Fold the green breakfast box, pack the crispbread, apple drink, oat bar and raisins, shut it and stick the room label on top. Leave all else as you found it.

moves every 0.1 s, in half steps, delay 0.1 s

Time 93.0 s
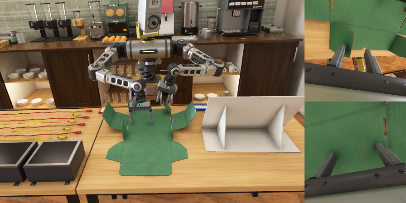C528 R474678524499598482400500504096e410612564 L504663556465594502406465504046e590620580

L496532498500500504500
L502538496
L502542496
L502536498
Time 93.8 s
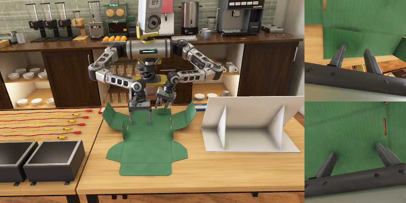C528 R474677524499598482400500504096e410612564 L502674556462593501407462505045e589626582

R500524500 L538452495501498474519
R500508500 L536452495499500476500
R500482500 L532474495498500480500
R500440500 L542478493501500476500
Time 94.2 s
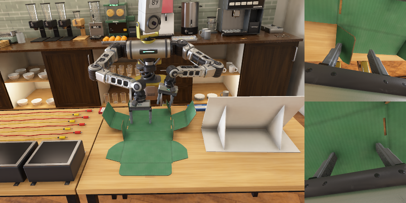C528 R474677524499599483400500504096e410612564 L510666555479598501402479504064e589620579

R500400502 L550466491499500468500
R498392504500506500500 L540458487499500470500
R494404510502516498500 L520456480496500480500
R483438528504538496500e482464506 L493464466494500490500e471472473
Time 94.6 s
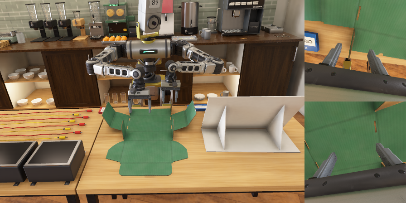C528 R474657524499599483400500508096e409604564 L517658553497600500400497504064e587615576

R471472545506562494500 L467476453492500496500e457478467
R465496555506578494500 L451490443490500498500
R463508561508586492500 L447500437488500500532
R463512565508590492500 L451516437490500502500
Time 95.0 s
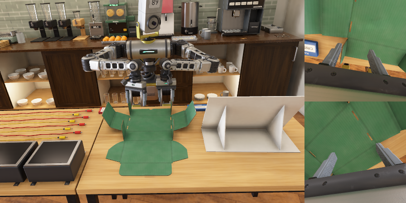C528 R468652534496599488415503553096e403599566 L510654542500600493400500504064e579610570

R463510565508590492500 L457528437490500502500
R463510565508590492500 L465542439490500502500
R465510565508590490500 L473550443490500502500
R469508555508578492500 L479548454492500502500
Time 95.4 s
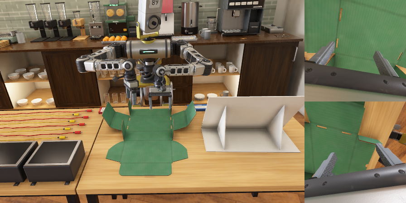C528 R458654550498600497475503597096e390603572 L501662527499599486400500504096e567613565

R475508543506562494500 L485538464492500500500
R487506526504536498500 L492524480
R496502508502514500500
R500500500
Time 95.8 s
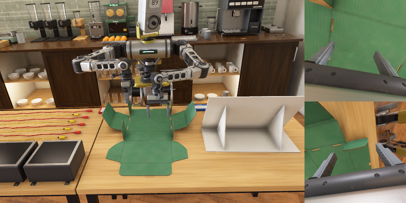C528 R455655556500600500505500600096e386604576 L499667522500599483400501504096e564616564

hold
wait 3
L500500502
hold
hold
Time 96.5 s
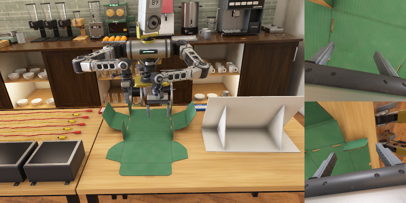C528 R455655556500600500505500600096e386604576 L499667522500598483400500504096e564616564

hold
R502510500 L500510500
R502522500 L500524500
R502540500 L500536500
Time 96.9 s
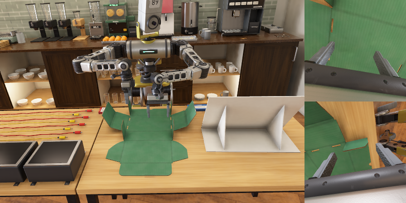C528 R455657556500600500505500600096e386605576 L499669523500598483400500504096e564617565

R502554500 L500540500
R504556498 L500534502
R504548498 L500528500e500506502
R502528494 L500522500
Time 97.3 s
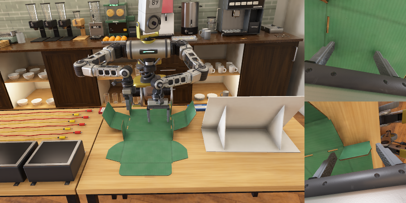C528 R456667556500600500505500600096e387610576 L499676523500598483400500504096e563620565

R498510490 L500522500
L502532502
R500500494 L502542502502500500500
R500498488 L502544502
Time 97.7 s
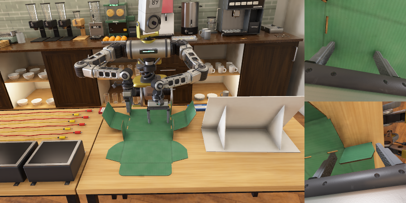C528 R456669555500600500505500600096e387611576 L499677523499598481400500504095e563620565

R500492480
R499482474
R499474468e502480494
R499468460e504474492
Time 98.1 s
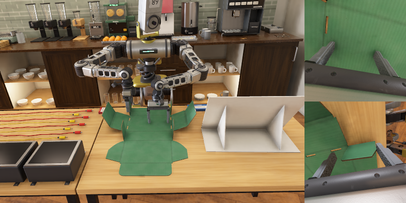C528 R456666552500600501505499600097e388610575 L499677523499598481400500504095e563620565

R497466450498500500500
R500506498500500500500 L500504496500500500500
hold
hold
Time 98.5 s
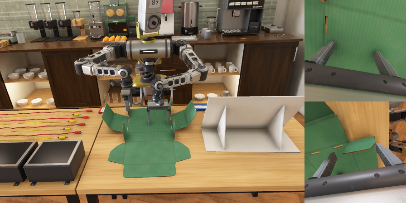C528 R456665549500600502505498600096e388608574 L499677522500598481400500503095e563620565

hold
hold
R492506510500494500500 L502512502
R486512520498488500500 L502518502
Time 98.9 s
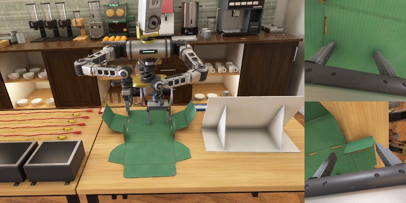C528 R455664550500600501503499600096e388608575 L499677522499598481400500503095e563620565

R490522516 L502524502
R498528504 L502530502
R502522494 L502534502
R502510486 L502538502
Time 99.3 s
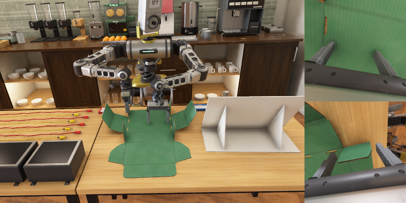C528 R454669552500600500499500600096e386609576 L499677522499598480400500503095e563620565

R500500482
R500494478
R501484474
R501474468
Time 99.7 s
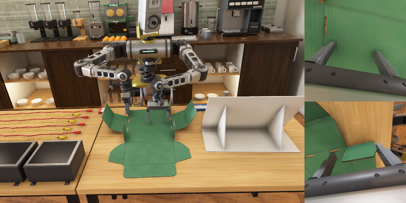C528 R454668549500600500499500600097e387610576 L499677522499598480400500503095e563620565

R499466458
R499466452 L502540502504502500500
R499466446
R499472440 L502538506
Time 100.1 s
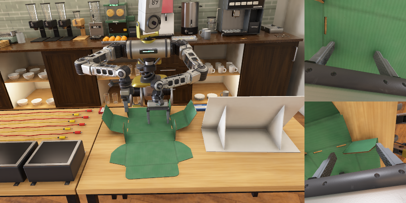C528 R454660542500600501499499600098e389607574 L499677521499598480400500502095e563621565

R499480434 L502534506
R499490430 L502528506
R499502430
R497512430
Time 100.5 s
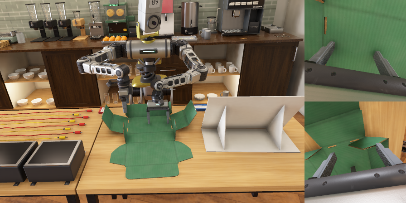C528 R454656530500600502499498600097e394604570 L499677521500598480400500502095e563621565

R497522432
R497526436
R499506450
R501478458494500500500
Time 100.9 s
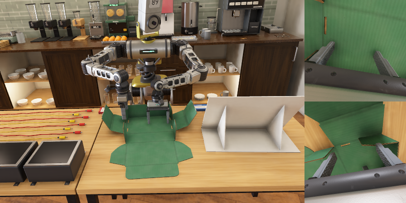C528 R454659517500600501499499600097e401605566 L499677521500598480400500502095e563621565

R501464436486500500500
R500468408480500500500
R500488400482500502500
R500506410486500502500
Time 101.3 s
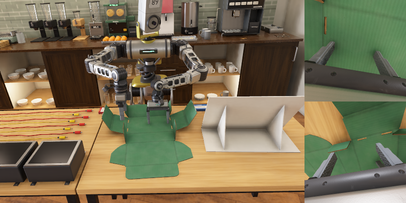C528 R454652502500600491499509600096e408601564 L499677521500598480400500502095e563620565

R499512444
R498506480496498500500
hold
hold
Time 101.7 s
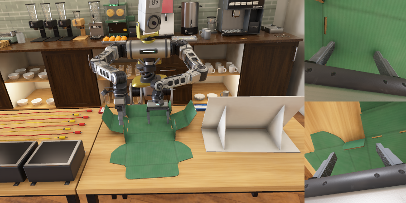C528 R454653493500599486499514599096e417601561 L499677521500598480400500502095e563620565

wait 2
R500504496
hold
R502504496
hold
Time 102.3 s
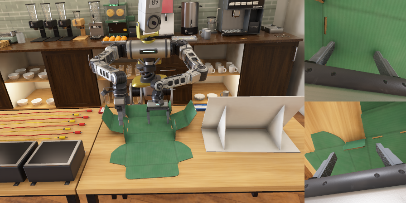C528 R454653493500599486499514599096e416601561 L499677521499598480400500502095e563620565

hold
hold
R504530488498498500500
R508558482
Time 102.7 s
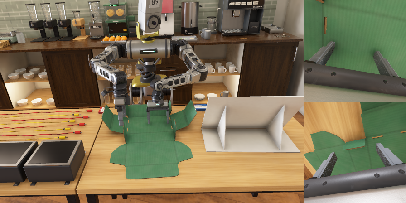C528 R454655492500599485498515599096e417602561 L499677521499598480400500502095e563620565

R508580486500498500500
R506584494
R504560502 L502534506
R502524508 L502538506
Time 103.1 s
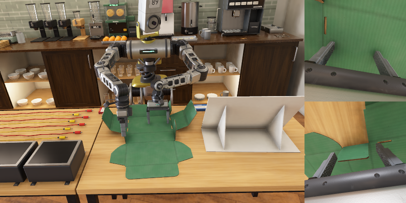C528 R455670490500599486497514599096e421608561 L499677521499598480400500502095e563620565

R500500512
R500496514
R500488520
R499480528
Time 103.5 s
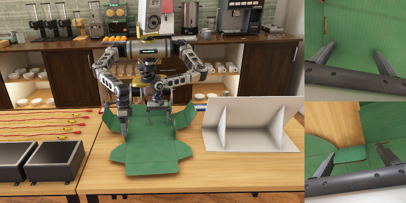C528 R455669493500599484497516599098e418609562 L499677521499598480400500502095e563621565

R499472534
R499468538508500500495
R499468540512500500500
R499472544514500500491 L506538500
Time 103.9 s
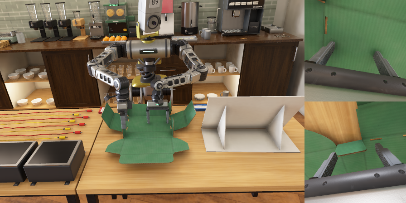C528 R455662500500599485497515599094e410606563 L498677522499598481400500505095e563621565

R497484548516500500500 L506534500
R499494550518500500482 L506530500
R499506550518500500500
R497520548518498500479
